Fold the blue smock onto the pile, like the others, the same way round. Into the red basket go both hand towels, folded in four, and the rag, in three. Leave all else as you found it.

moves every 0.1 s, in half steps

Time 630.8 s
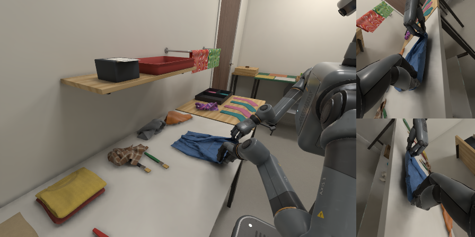C526 R586627441468593520413480454000t515539624i524550625m506550626r487547621e692543475 L557627395468593520497520402000t515459624i524447626m506449626r487453621e560579273

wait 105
Li498528486
hold
hold
hold
hold
hold
hold
R498496499496500500500 L500494500504502497500
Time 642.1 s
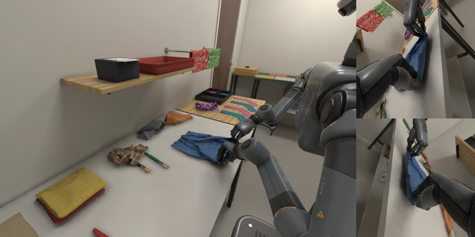C526 R586627441468593520413480454000t515539624i524550625m506550626r487547621e691543475 L557627395468593520497519402000t515459624i524448626m506449626r487453621e560579273

R496490498490498502500 L500490504506502492500
R495484497486498502500 L498484508508502488500
R491482496481496502500 L499482511510502485500
R487486494479496501500 L501484512511504483500
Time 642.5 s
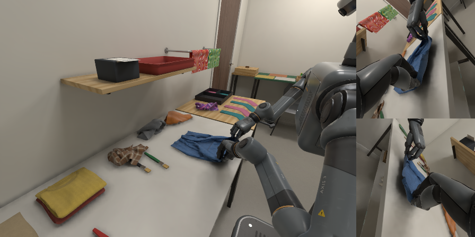C526 R584623440467594510414475455000t515539624i524549625m506550626r487547621e693542474 L557624396476594525497525403000t515459624i524448625m506449626r487453621e558577273

R487488491479498503500 L502488514512504481500
R486490488480498504500 L505490518512502481500
R487492487480498504500 L506492519512502484500
R485494486480498504500 L507494521512502484500
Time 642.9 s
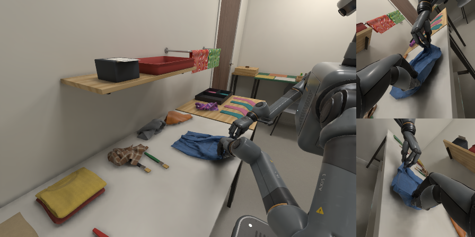C526 R581621437465593495416466458000t515539624i524549625m506550626r487547621e694546472 L558621400489594534498534406000t515459624i524448625m506449626r487453621e556576273

R485498486479500503500 L507496521512500484500
R485502486480500504500 L508502520513500482500
R486506484479498505500 L507508517513502482500
R488512483480498504500 L507512517512502484500
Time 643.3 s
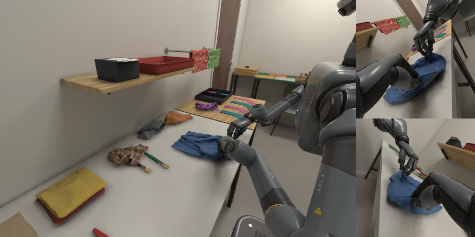C526 R578622433462591481417458463000t515539624i524549624m506550626r487547621e694554470 L560622405502591542503542409000t515459624i524448625m506449626r487453621e557578274

R489516486481498502500 L507514517512502486500
R492516489486498502500 L507516512508502488500
R493512492490500502500 L505512509506500492500
R496506496495500502500
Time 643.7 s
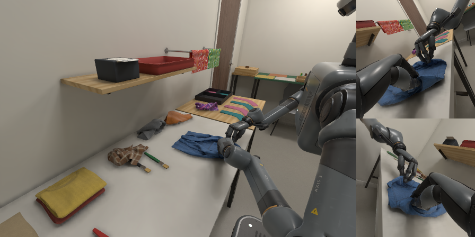C526 R576625430461587470419452467000t515539624i524549624m506550626r487547621e693561468 L562625408510587548506548412000t515459624i524448625m506449626r487453621e558581276

L502500501501500498500
hold
hold
hold
